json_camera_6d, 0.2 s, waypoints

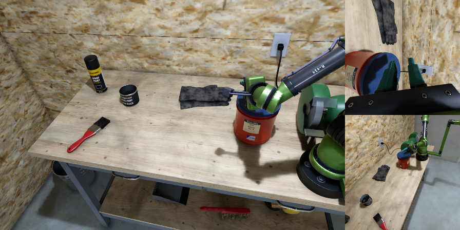R 245 -90 788, 2 -23 97, -13 -96 -23, 26. Camera 737, -8 -73 -68
{"arm": {"position": [0.245, -0.090, 0.788], "rotation": [-0.991, 0.123, 0.046, -0.130, -0.965, -0.230], "gripper": 0.026}}

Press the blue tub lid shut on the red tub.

{"arm": {"position": [0.255, -0.098, 0.790], "rotation": [-0.992, 0.127, -0.003, -0.126, -0.988, -0.086], "gripper": 0.026}}
